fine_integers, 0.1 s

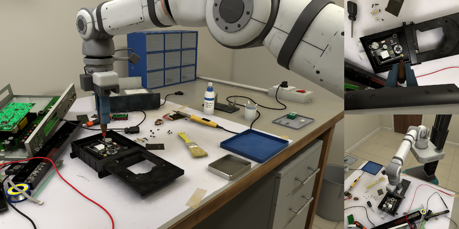R 542 560 127, 1 0 -100, -80 -60 -1, 15. Camera -95 372 363, 94 2 -33, 3 -100 1
54186,55977,12700,-28020,14107,-81,1493

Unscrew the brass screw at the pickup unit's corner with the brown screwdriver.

54105,56024,12571,-23426,20889,-96,576
